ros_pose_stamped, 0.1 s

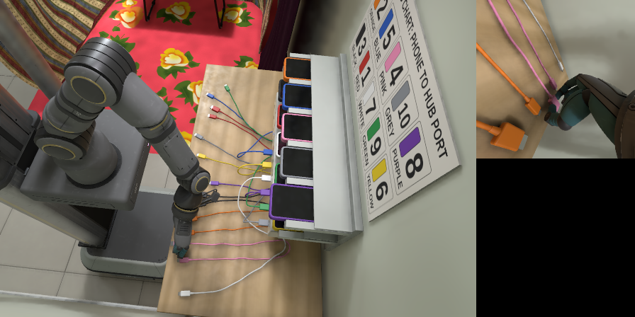R 314 -174 8, -33 -12 -94, 13 -99 8, 5, tips 14 27 90, 15 52 91, 5 36 58. Base. Camera 459 -325 832, -1 46 -89, 99 10 4
pose: {position: {x: 0.3142, y: -0.1740, z: 0.0082}, orientation: {x: 0.982, y: 0.056, z: -0.172, w: 0.049}}
gripper: {position: 0.0050}
thumb: {thumb_x: 0.0145, thumb_y: 0.0268, thumb_z: 0.0900}
index: {index_x: 0.0151, index_y: 0.0524, index_z: 0.0911}
middle: {middle_x: 0.0054, middle_y: 0.0365, middle_z: 0.0583}
base: {forward: 0.0000, left: 0.0000, turn_left: 0.000}

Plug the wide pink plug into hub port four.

pose: {position: {x: 0.3144, y: -0.1746, z: 0.0200}, orientation: {x: 0.982, y: 0.055, z: -0.172, w: 0.050}}
gripper: {position: 0.0000}
thumb: {thumb_x: 0.0144, thumb_y: 0.0307, thumb_z: 0.0877}
index: {index_x: 0.0151, index_y: 0.0485, index_z: 0.0896}
middle: {middle_x: 0.0053, middle_y: 0.0364, middle_z: 0.0566}
